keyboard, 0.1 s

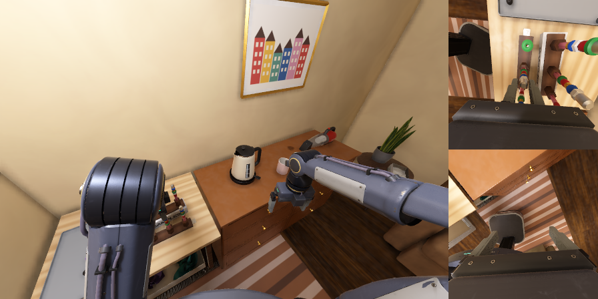R 232 505 318, 0 100 0, 100 0 5, 110. L -261 607 351, 1 100 -1, -46 1 89, 24. Base. Camera 1568, 0 60 80, 100 0 0

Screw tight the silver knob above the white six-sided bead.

L> q11
